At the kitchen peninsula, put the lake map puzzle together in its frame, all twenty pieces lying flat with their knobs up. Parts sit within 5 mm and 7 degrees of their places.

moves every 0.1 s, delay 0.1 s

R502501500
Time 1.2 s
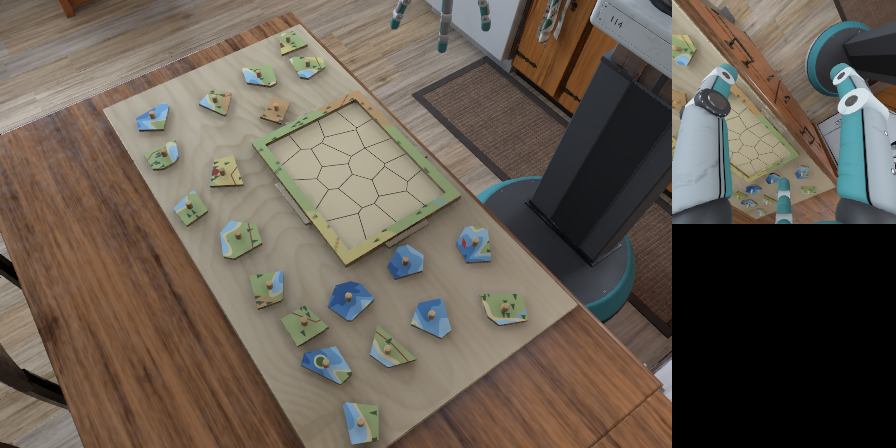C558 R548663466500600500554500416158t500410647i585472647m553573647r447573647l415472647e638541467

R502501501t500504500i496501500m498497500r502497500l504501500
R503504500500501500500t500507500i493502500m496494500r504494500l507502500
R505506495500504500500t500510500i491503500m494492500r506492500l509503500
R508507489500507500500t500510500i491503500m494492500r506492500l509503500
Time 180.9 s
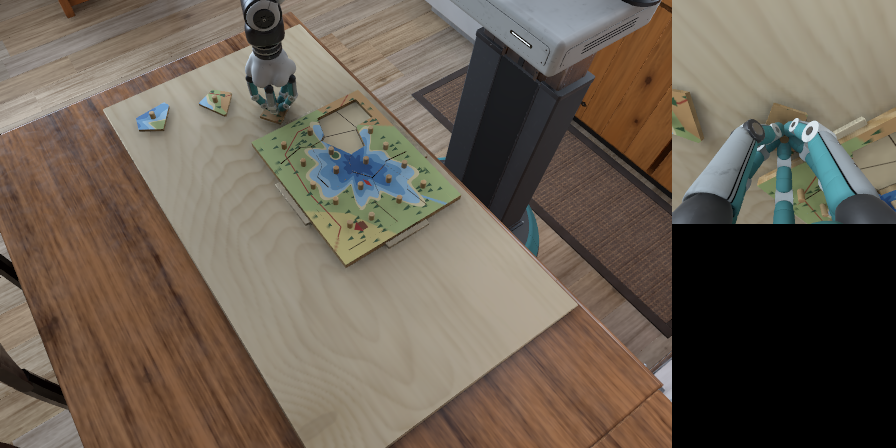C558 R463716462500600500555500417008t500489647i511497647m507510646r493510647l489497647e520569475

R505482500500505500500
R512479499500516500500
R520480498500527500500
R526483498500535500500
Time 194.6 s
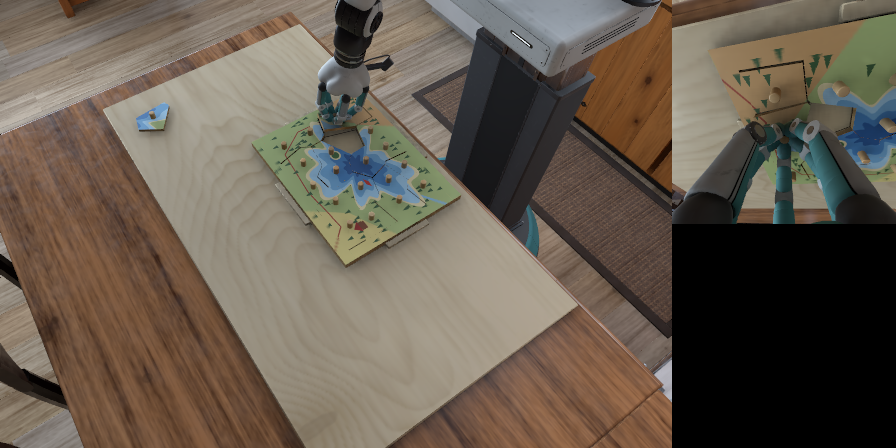C558 R497713450482598496452488413007t500490647i511497647m507510647r493510648l489497647e539555467

R500503502501500498500
R499502502502500496500
R499502501501500495500
R499502500500500495500
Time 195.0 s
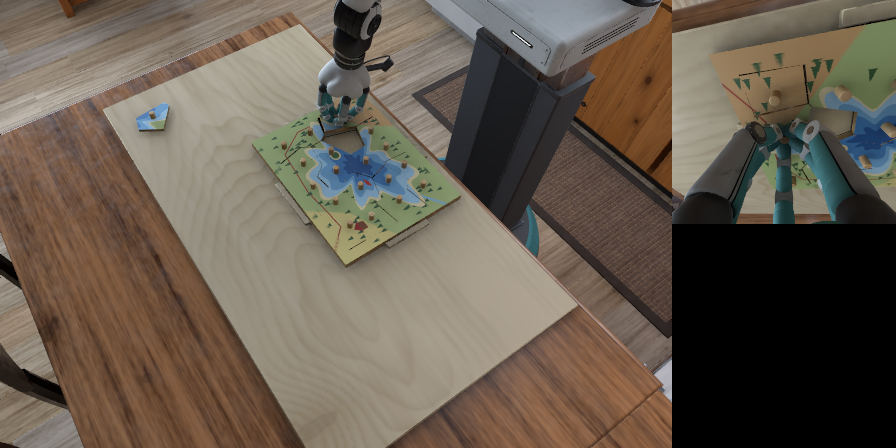C558 R497714450486599498452492413007t500490647i511497647m507510647r493510648l489497647e537556466

R499502500501500494500
R498502500502500492500
R498502500502500492500
R499501501
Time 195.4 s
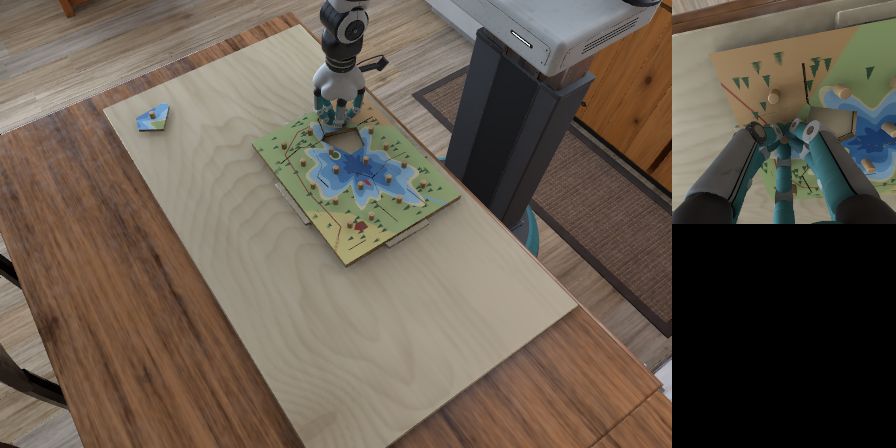C558 R497715450495600500451497413008t500490647i511497647m507510647r493510648l489497647e535558466

R500500501
hold
hold
Rt500504498i496501498m496495497r504495497l505502497
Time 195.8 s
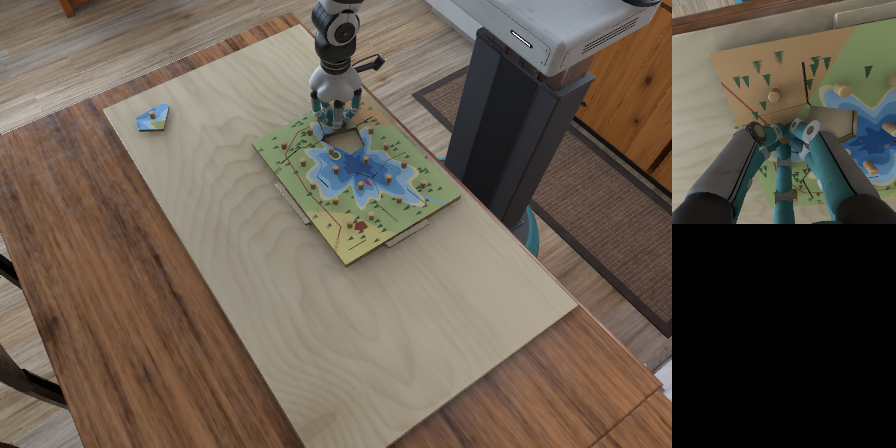C558 R496715450498600501451500413010t500489648i512497647m508512648r492511648l488496648e534559466

R500501501t500501500i499500500m500499500r500499500l501500500
Rt500499500i501500500m500501500r500501500l499500500
Rm500501500r499501500
Rt500499499i501500499m500501499l499500499
Rt500499500m501501500r499501500
Rt500494500i505498500m503504500r497504500l495498500
Rt500490499i509497499m505506499r494507499l493498499
Rt500489499i507497500m506507499r494508499l494498500
Rt500491499i503498500m504505500r496505499
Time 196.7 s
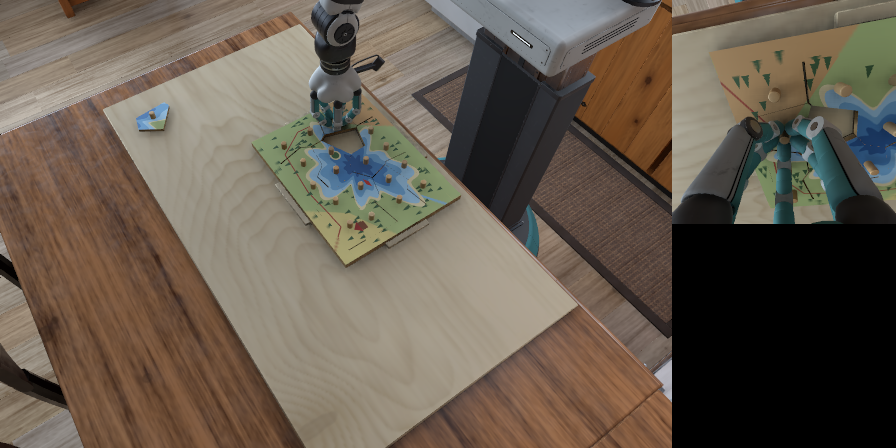C558 R496716450498600501451500413018t500484647i516495646m510514647r490514647l484495647e534559466

R501499501t500496499m501501500r500501500
R501496501t500501500
R500492501t500501500i499500499r501499499l502500499
R497487501t500504499i494502497m496495497r503496497l507502496
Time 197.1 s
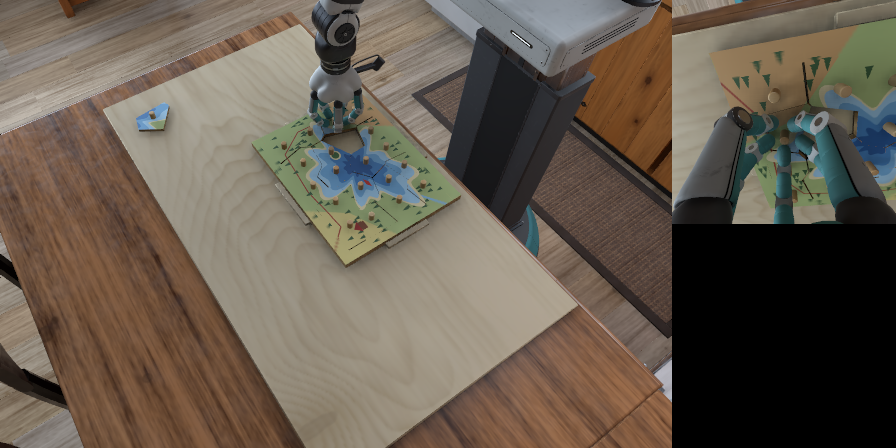C558 R496715450498600501451500413029t500477646i519494646m513518646r487518646l481494647e535558466

R492484502499501500500t500501501i500500501m499498501r501498501l500499500
R478484503499503501500t500499500i501500500m500500501r499501500l499500500
R463486503499505502500t500502499i497501499m498497499r502497499l503501499
R450489504499507502500t500501500i501500500m500500501r500500501l498499501
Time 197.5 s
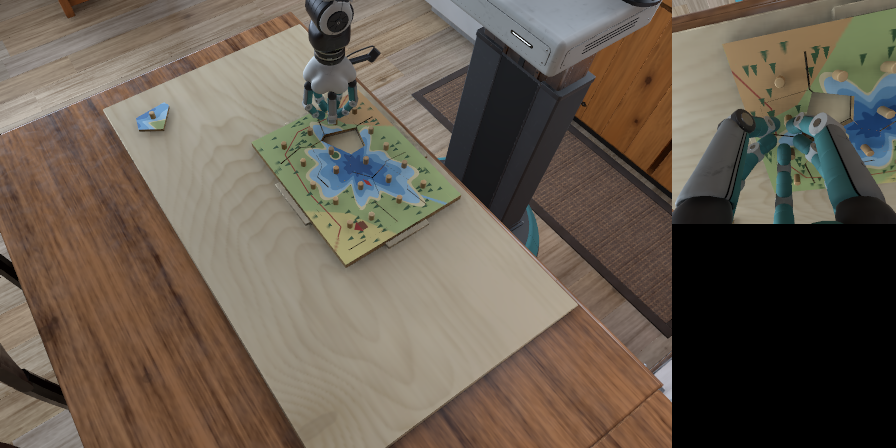C558 R491709450498600500449499414025t500478646i518494646m512516646r488516646l483494646e536556468

R442492505499508502500t500501500i499500500m498498499r501499500l501500500
R439494506498508502500t500503499i496502498m496495497r503496498l504501498
R439495506498508503500t500505498i492503497m495493496r505493496l507502496
R440496505499508503500i493502497l506502497
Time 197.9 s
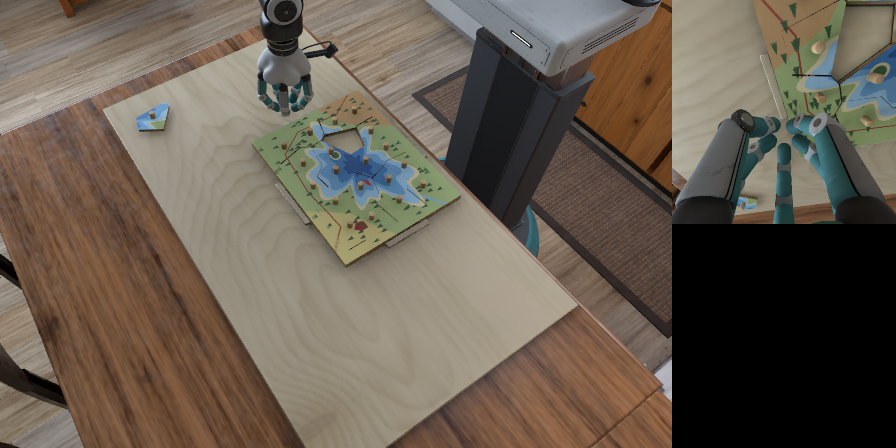C558 R463705452495600498439495421018t500481645i515495644m509512644r491513645l486495645e526564472

R440498505499508503500t500503499i496501498
R439499505498508504500t500497503i508498504m505506504r496506504l492498504
R439500505498508504500t500496503i508498504
R440502505499508503500m504506503r496505503
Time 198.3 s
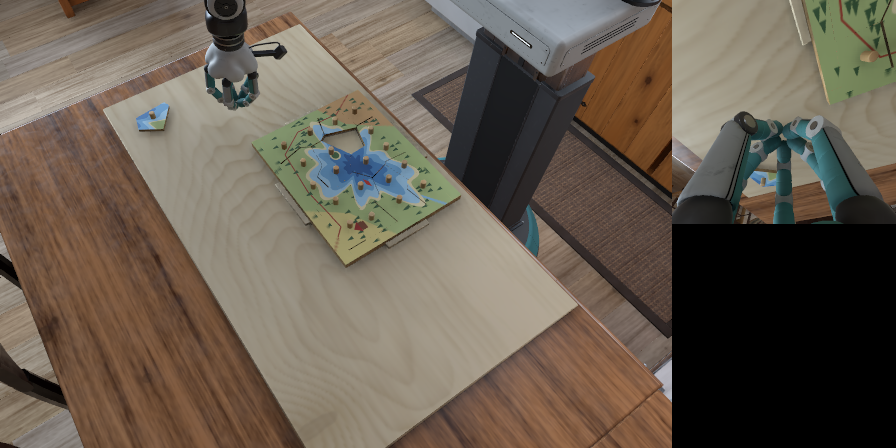C558 R436705454490599497430491429016t500482646i514495645m509512645r491512645l486495645e515577473

R441503504499508503500
R445504504499507504500
R450504504499507504500
R457506504500506503500
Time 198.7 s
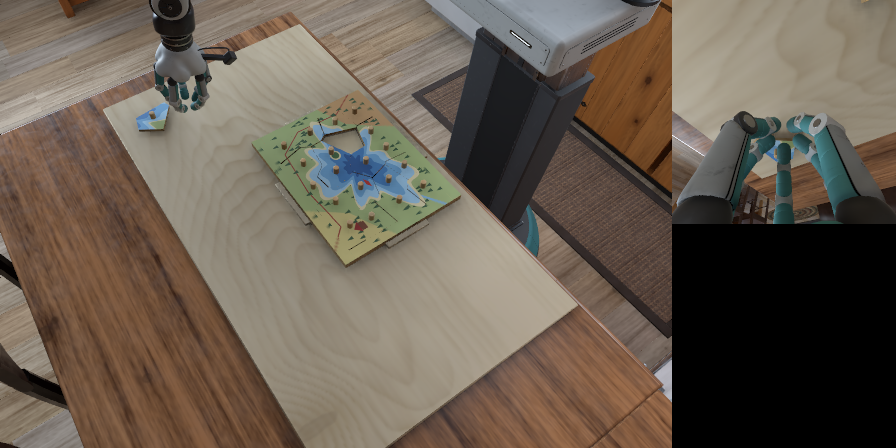C558 R413706455487599497423488437023t500480647i518494647m511516647r488516647l482494647e507591474

R464508503500505503500
R471509501499504503500
R481512501
R491514501500501501500
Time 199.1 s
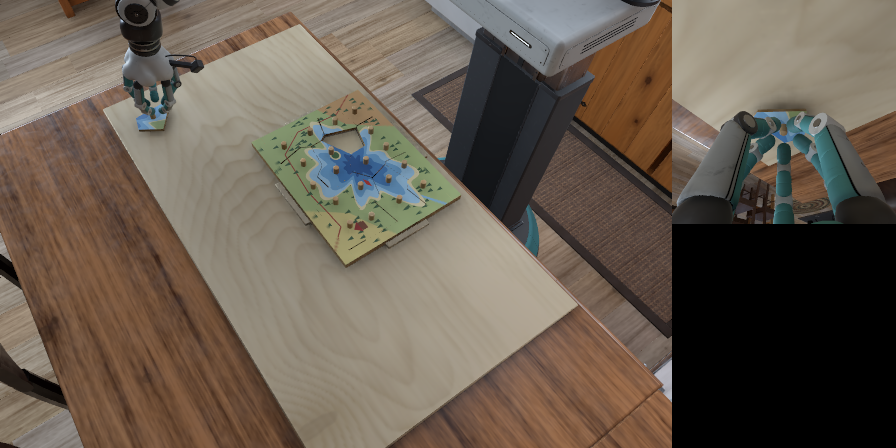C558 R396710457484599497419485444023t500480647i518494647m512516647r488516647l481494647e501612475

R497512500
R500507499
R502503500
hold
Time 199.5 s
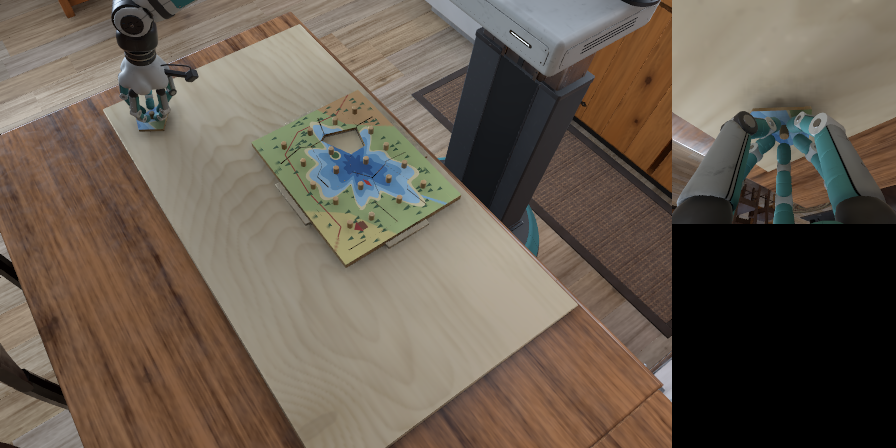C558 R393716457483599497418485444023t500480647i518494647m512516647r488516647l481494647e500623475

hold
R501499500
hold
hold
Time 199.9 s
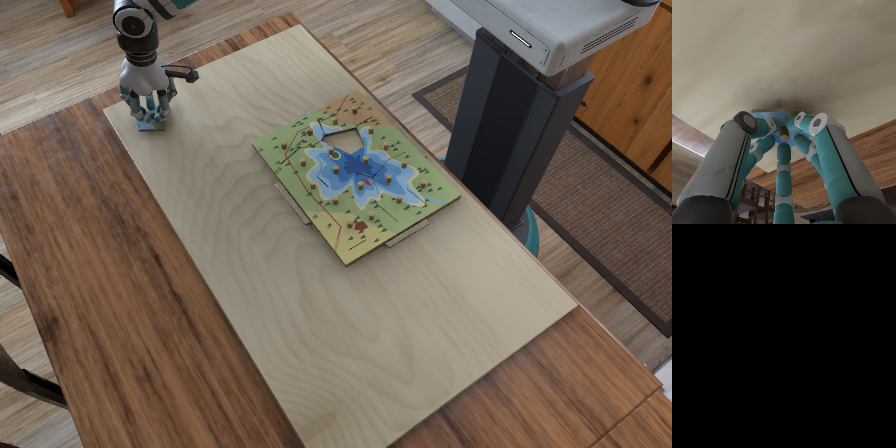C558 R393716457483599497418485444023t500480647i518494647m512516647r488516647l481494647e500623475

hold
hold
R502498500
R503498500
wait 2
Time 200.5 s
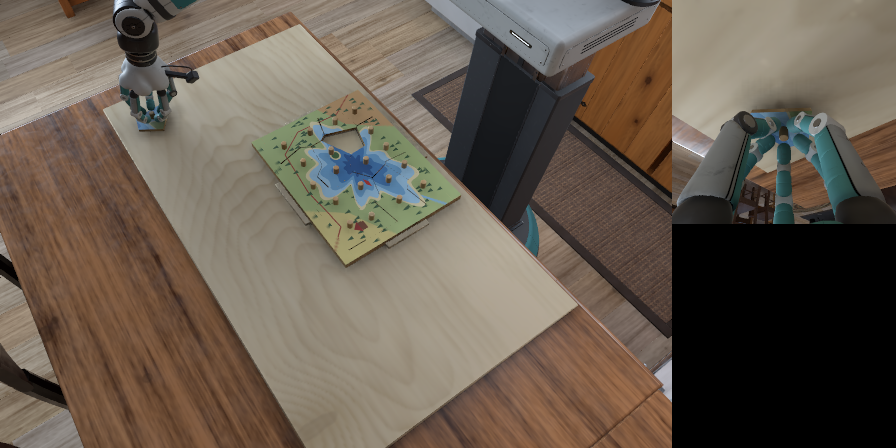C558 R394716457483599497418484444023t500480647i518494647m512516647r488516647l481494647e500622475

hold
R501499500t500504500i496501500m498497500r502497500l503501500
R501500500t500506500i495502500m497496500r503496500l505501500
Rt500506500i495502500m497496500r503496500l505502500
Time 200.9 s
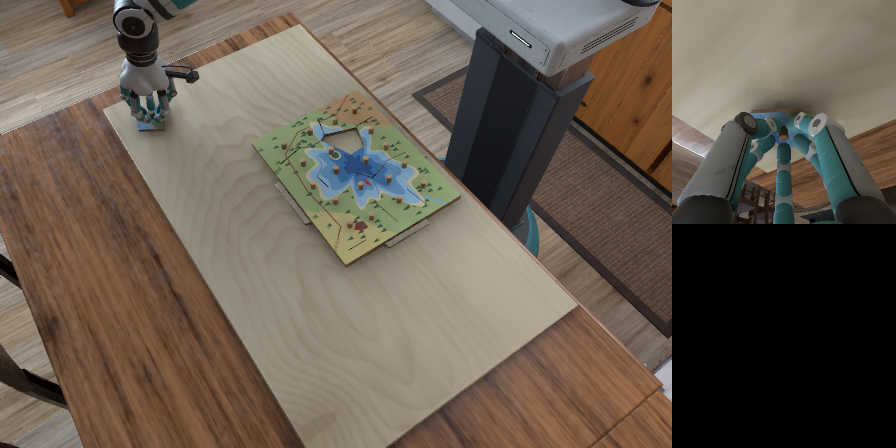C558 R393716457483599497418485444018t500483647i516495647m510514647r490514647l483495647e500622475

Rt500506500i494502500m497495500r503495500l505502500
Rt500506500i494502500m497495500r503495500l505502500
Rt500506500i494502500m497495500r504495500l505502500
Rt500500499i494502500m499498499r501499499l502500499
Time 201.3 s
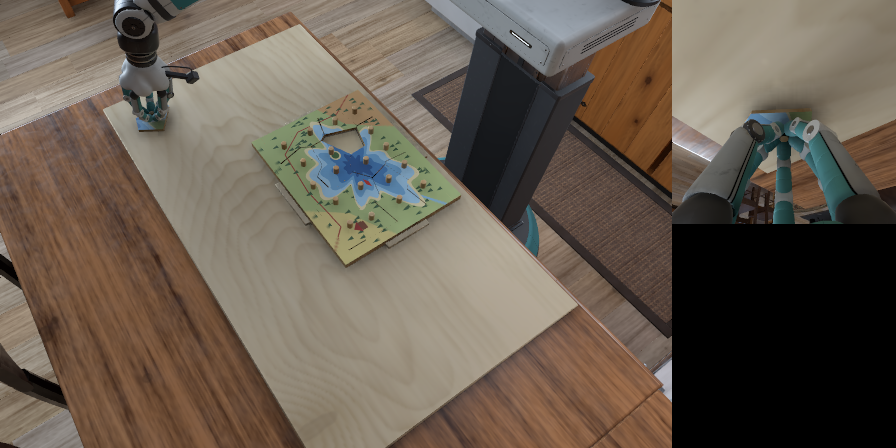C558 R393716457483599497418484444010t500488648i512496648m508511648r492511648l487496648e500622475

Rt500505496i493502495m496495496r505494495l506502496
Rt500509494i489503492m493491493r507490492l510503493
Rl511503494
R501496501t500508496
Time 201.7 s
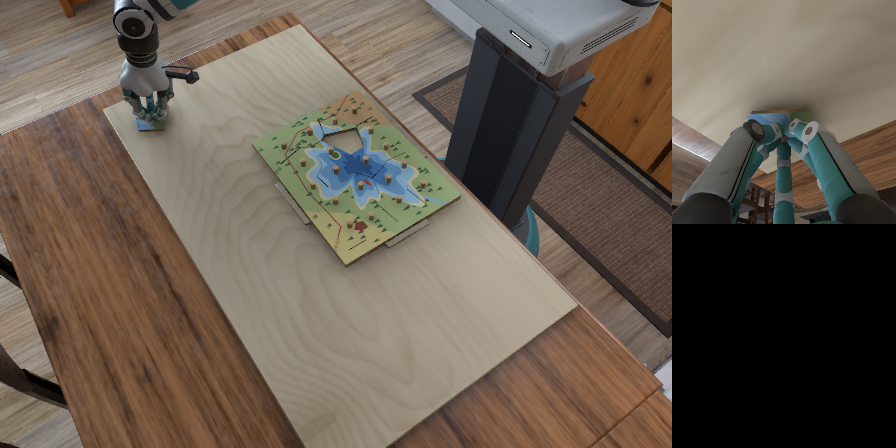C558 R393716457483599497418485444008t500489647i511497647m507510647r492510647l489496647e500623475

R502492501l509503495
R504486500500499501500
R508482499500497500500
R517482497500492500500
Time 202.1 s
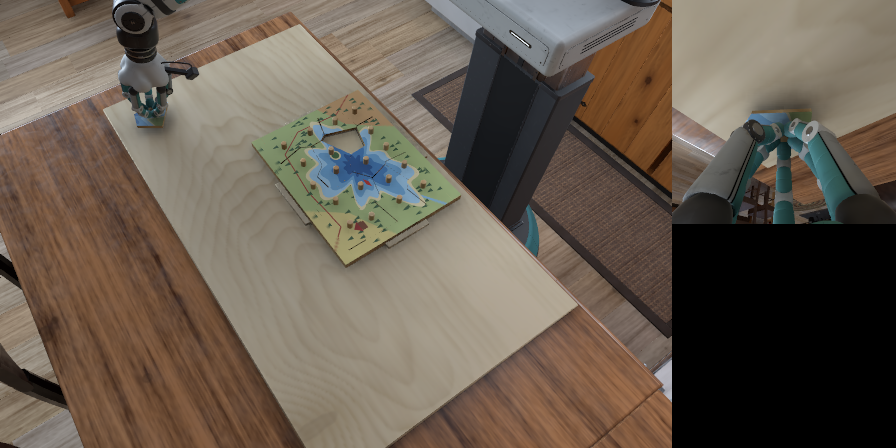C558 R395711457483598497420484443008t500489647i511497647m507510647r492510647l489496647e500615475

R526484496500488500500
R535485495500484499500
R543487493500480499500
R548489492500477499500
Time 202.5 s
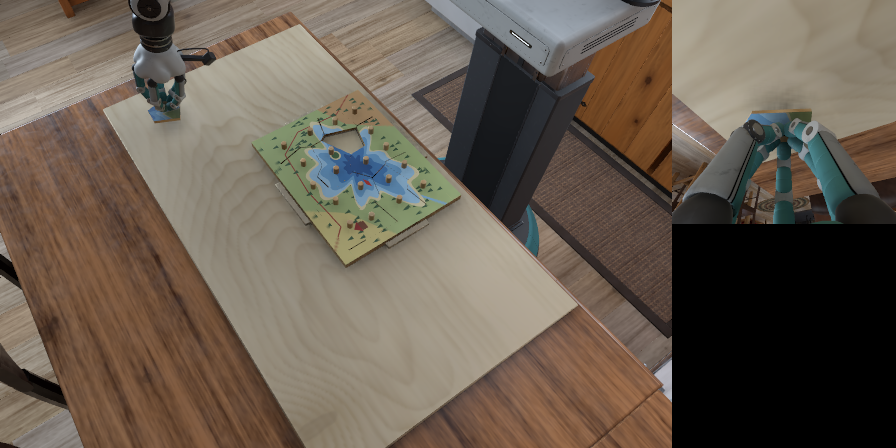C558 R409706454484598493436484425008t500489647i511497647m507510647r492510647l489496647e506593474

R553491491501474499500
R556493491501472499500
R557494491500472499500
R557495491500472498500
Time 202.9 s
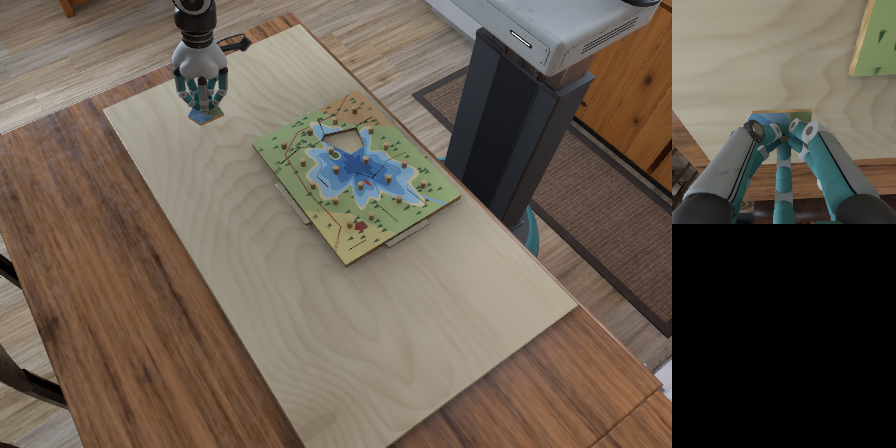C558 R433703450488599488471485405008t500489647i511497647m507510647r492510647l489496647e516575474

R556496491501472498500
R556497490501472499500
R557499490501471499500
R557500491501471499500
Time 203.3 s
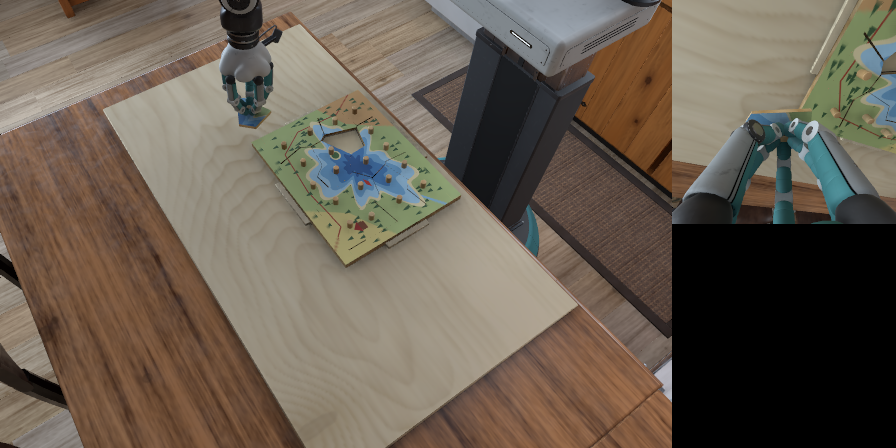C558 R454702446494599486508487401008t500489647i511497647m507510647r492510647l489496647e524566473

R557501490500472499500
R556502490500472499500
R556504491501472499500
R554506491501473500500
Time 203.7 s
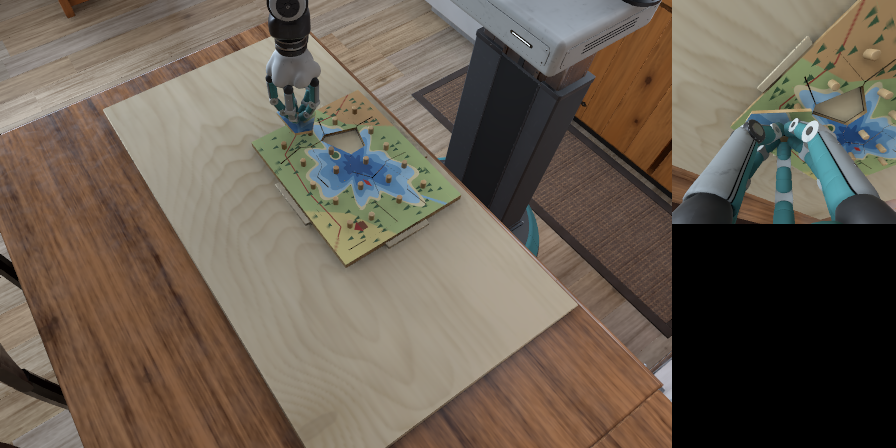C558 R483703440502599487553488416008t500489647i511497647m507510647r492510647l489496647e535557469

R549508492500476500500
R541510494500480499500
R527512496500486499500
R514513498500492500500
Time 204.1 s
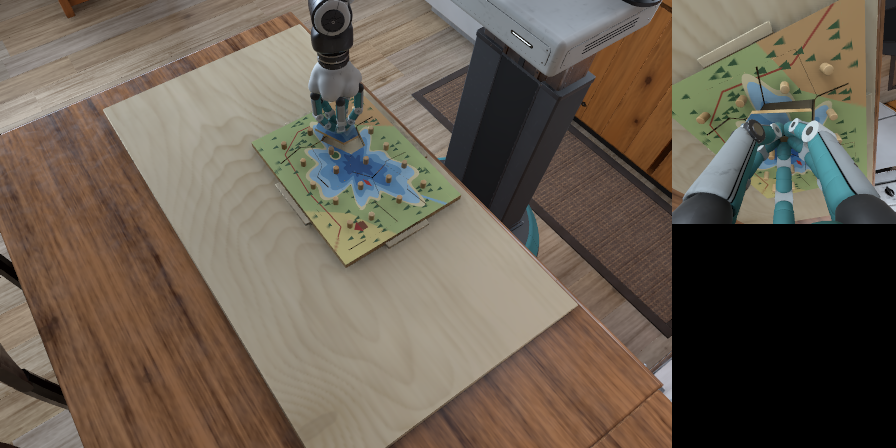C558 R499707437505599488575488435008t500489647i511497647m507510647r492510647l489496647e539555466

R506511500t500507496i489504493m495491494r506491494
R502507502
hold
R501500501
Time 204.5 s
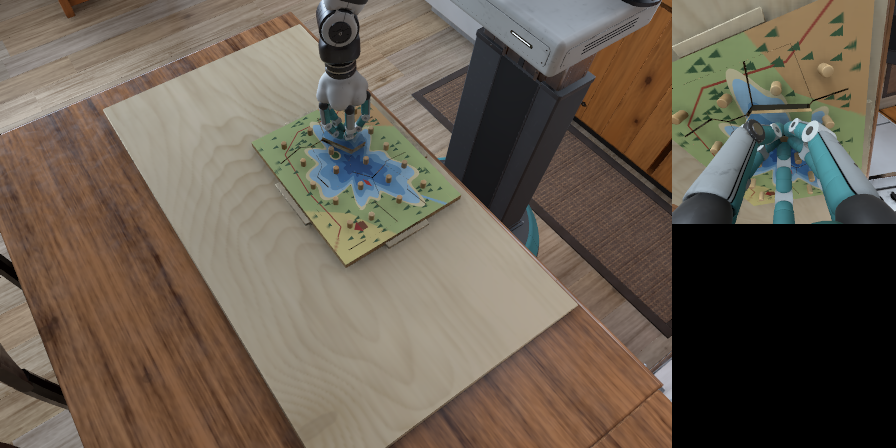C558 R502711437506599488578488438008t500489647i511497647m507509647r492510647l489496647e537557464

R500500501
R500500501
hold
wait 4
R499500502
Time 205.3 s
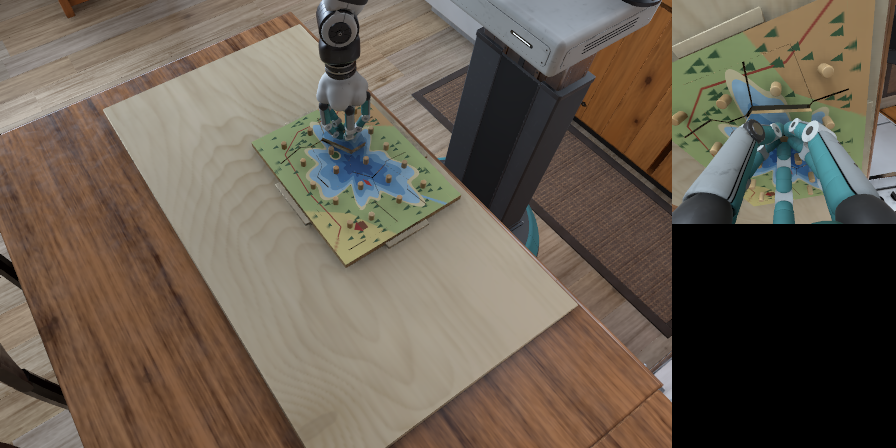C558 R502712437506599488578488438008t500489647i511497647m507509647r492510647l489496647e537557464

hold
hold
R501499501
R501498501502501503500
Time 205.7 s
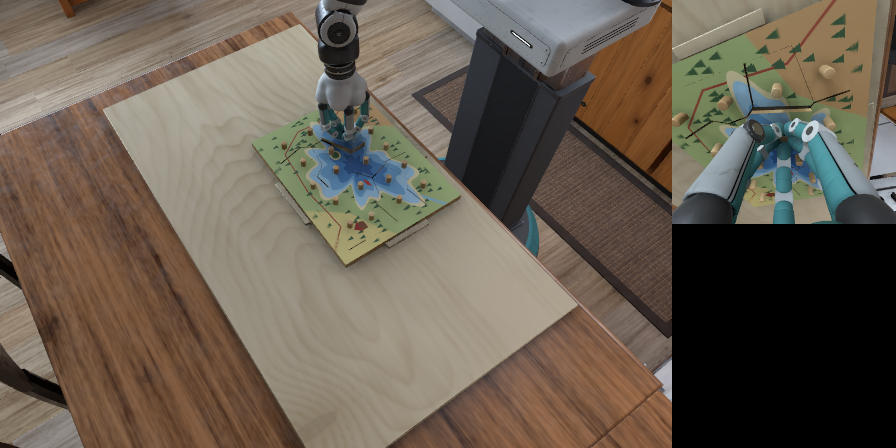C558 R501712437506599488578488438008t500489647i511497647m507509647r492510647l489496647e537557464

R501496502504502507500
R502496501506501508500
R502497500506500508500
R501501500504500505500
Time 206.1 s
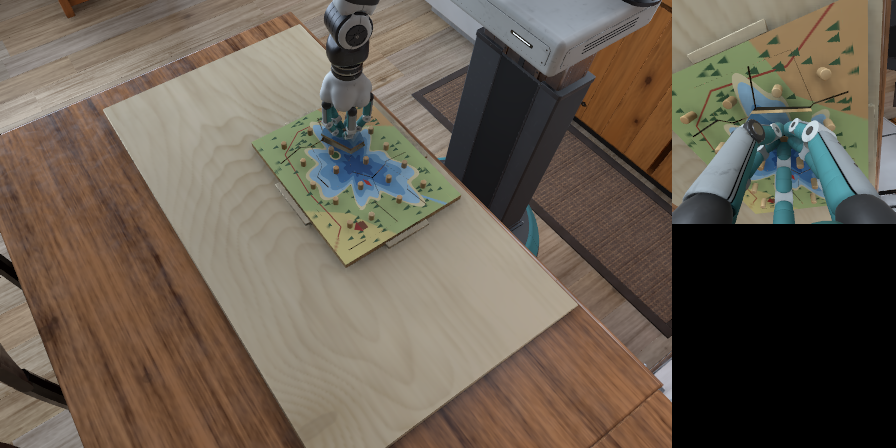C558 R501711437495600496577502437008t500489647i511497647m507509647r492510647l489496647e541555462

R501504501
R502503500
R503501499
R503501499
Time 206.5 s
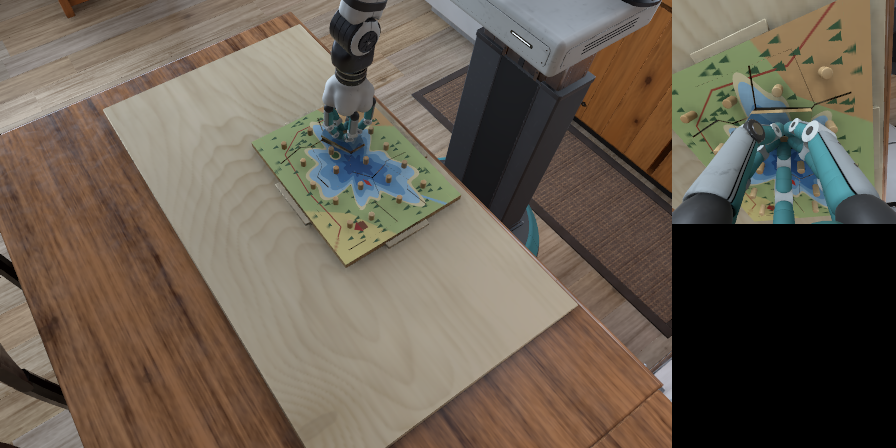C558 R502712437493600498577504436008t500489647i511497647m507509647r492510647l489496647e541556460

R501502501499500499500m495492495r505491495l509504494
R499503502496500496500
R498503504493500494500
R498503505492500493500
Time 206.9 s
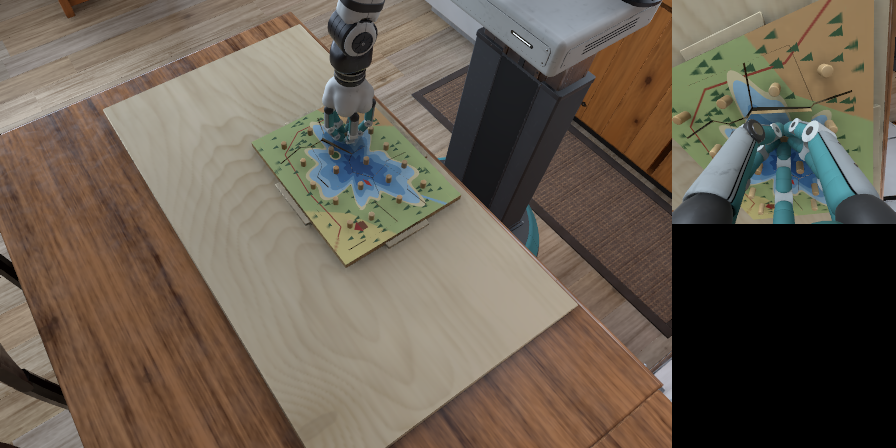C558 R502714437497600494577498436008t500489647i511497647m507510647r492510647l489497646e539557460

R497503504493500493500
R498502502495500495500
hold
hold
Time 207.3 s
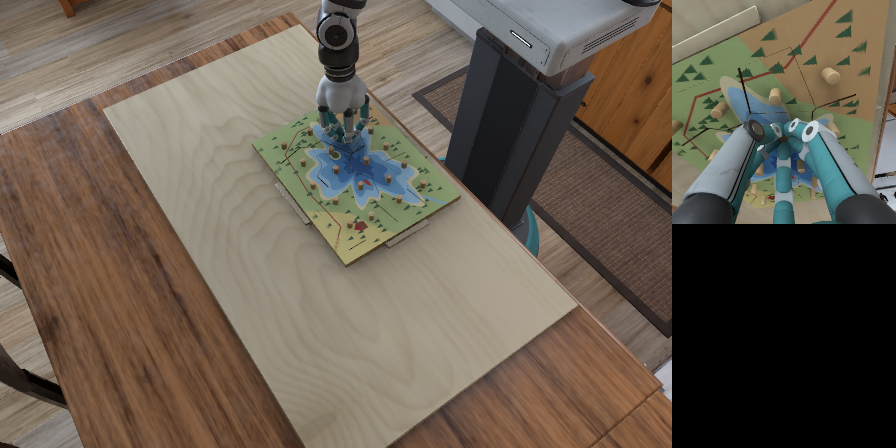C558 R501715437506599485576486437008t500489647i511497647m507510647r492510647l489497646e534559464

hold
Rt500504498i494502496m497496497r503495497l505502497
R500500502t500501500i499500500m500499500r500499500l501500500
Rt500499500i501500500m500501500r500501500l499500500
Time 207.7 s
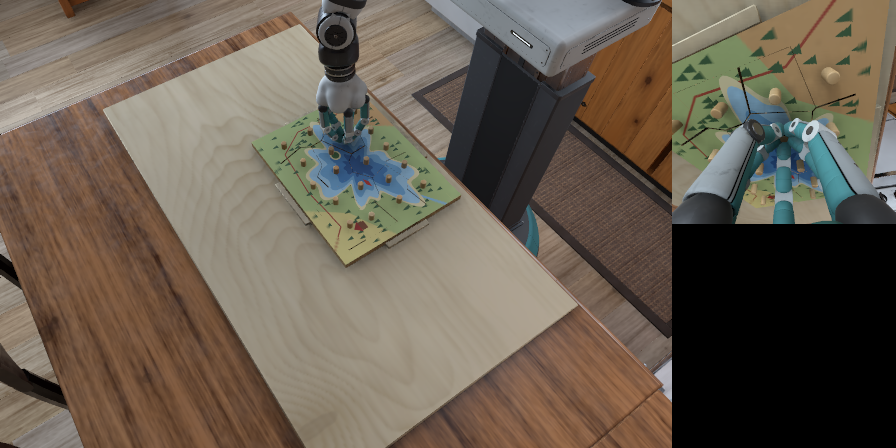C558 R501715437506599485576486437008t500489647i511497647m507510647r492510647l488497646e534559464

hold
Rt500499499i501500499m500500499r500500499l499500499
Rt500499499m501501499r499501499
Rt500495500i504498500m503503500r497504500l496498500
Rt500492500i507497500m505507500r496506500l493497500
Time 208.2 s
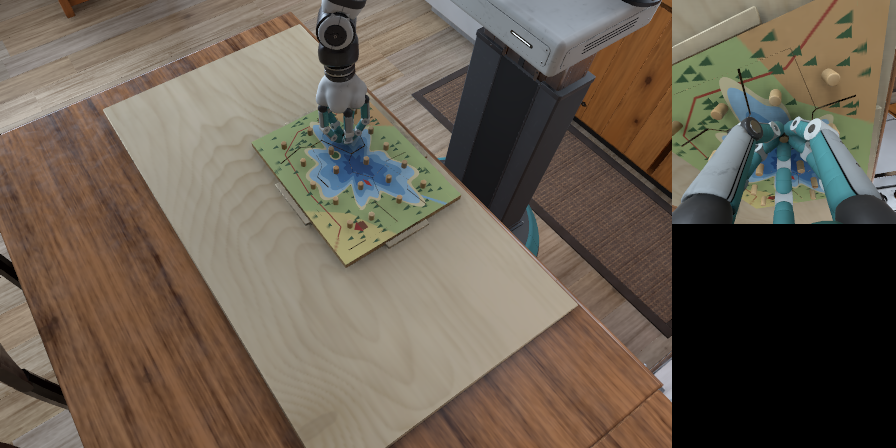C558 R501715438506599485576486437014t500486646i513496647m509512646r491513647l486496646e534559464

Rt500494500i506498500m503505500r497504500l494498500
Rt500499500i502499500m500501500r500500499l499500501
R501496501t500498500i503499500m501501500r499501500l498499501
R501491501t500495500i505498500m503504500r497504500l495498500
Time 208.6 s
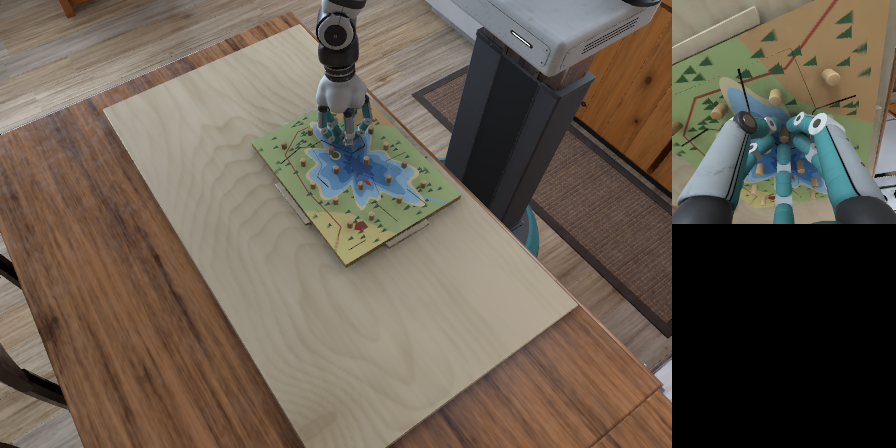C558 R501715438506599485576486437023t500481647i518494647m511516647r488516647l481494647e534559464

R501485501t500491500i509497500m505507500r495507500l491497500
R502479502t500489500i510497500m507509500r494509500l489497500
R507472505t500489500i511496500m507509500r493509500l489496500
R512466509t500489500i511496500m507510500r493510500l489496500
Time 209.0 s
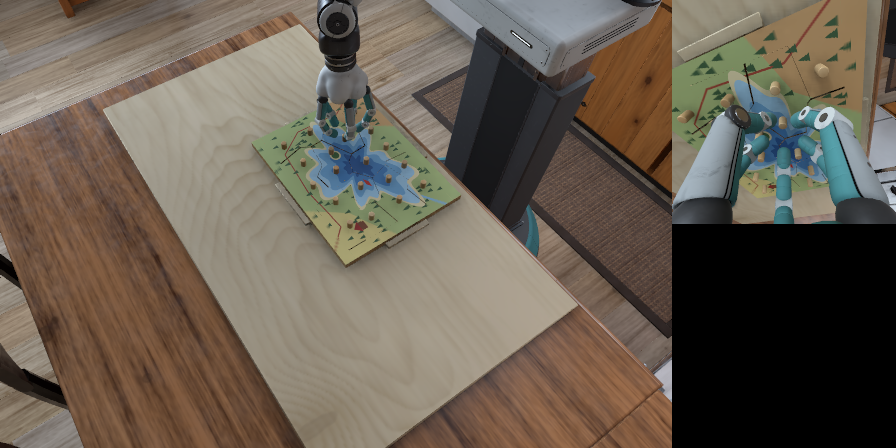C558 R502707438505599485576486437042t500471646i527491647m517523646r483523647l472491647e538555466

R516465512t500492500i509497500
R518467513
R519468513
R519471513
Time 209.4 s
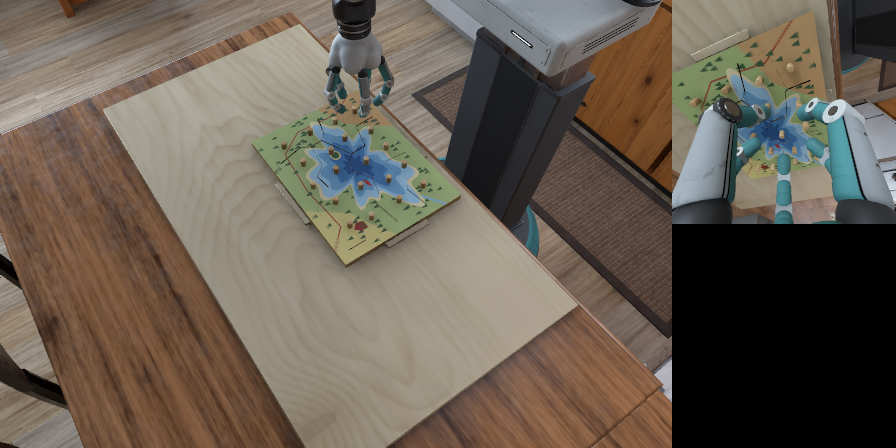C558 R510691443505599485576486437062t500461646i537488647m523531646r477531647l463488647e557543476

R516477511
R512483509
R507489506
R504494503
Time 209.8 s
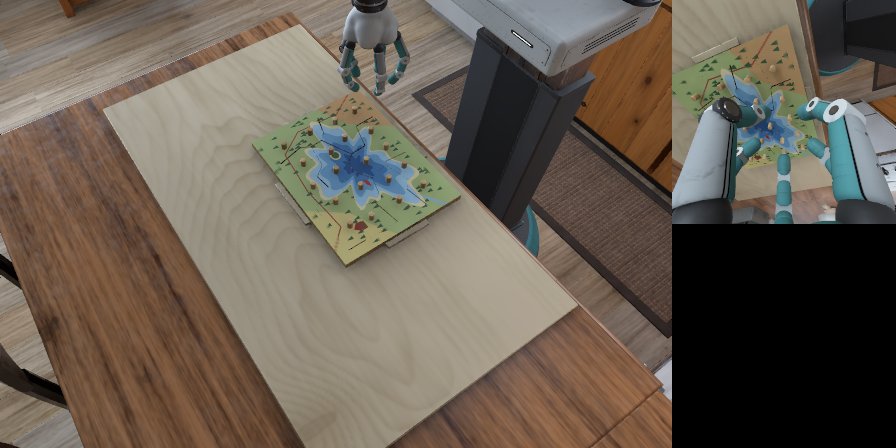C558 R516683447505599485576486437062t500461646i537488647m523532646r477531647l463488647e568540481

hold
R500499501
hold
hold
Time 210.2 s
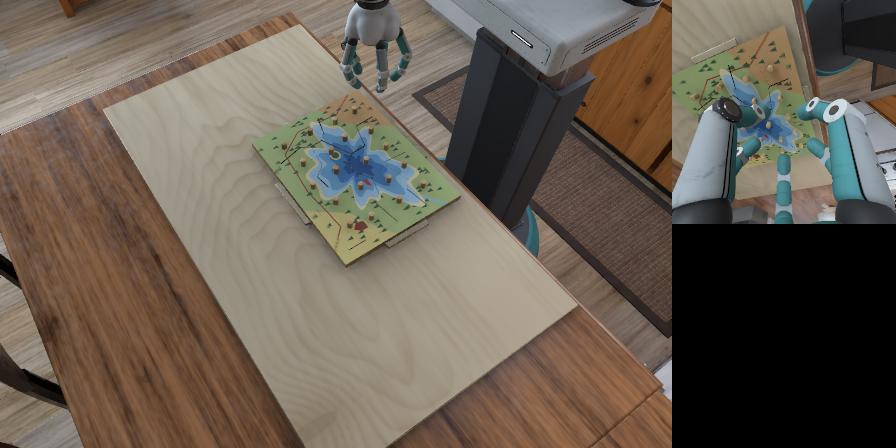C558 R516682447506599485576486437062t500461646i537488647m523532646r477531647l463488647e569539481

hold
hold
hold
hold
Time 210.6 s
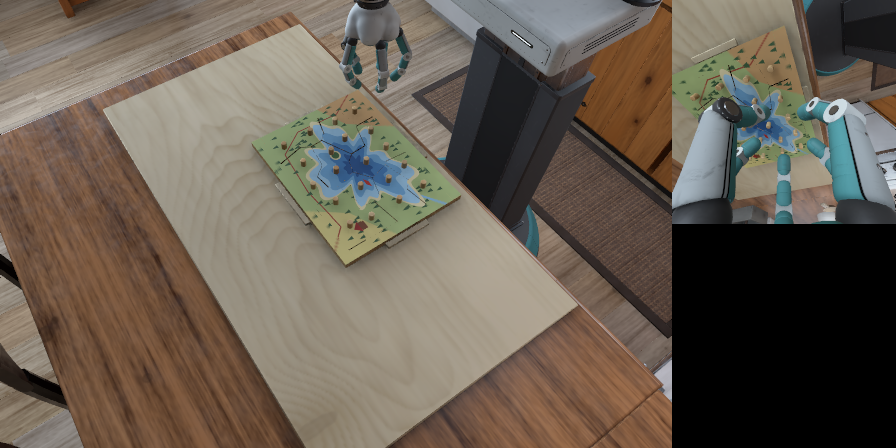C558 R516683447506599485576486437062t500461646i537488647m523532646r477531647l463488647e569539481

hold
hold
hold
hold
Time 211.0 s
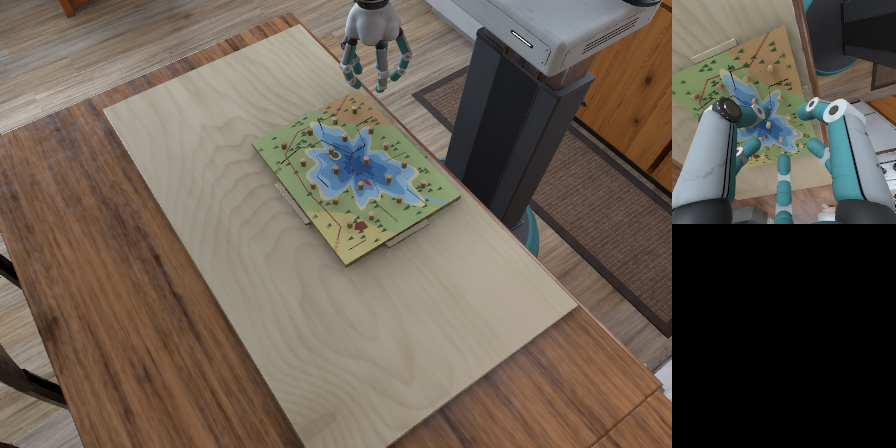C558 R516683447506599485576486437062t500461646i537488647m523532646r477531647l463488647e569539481

done
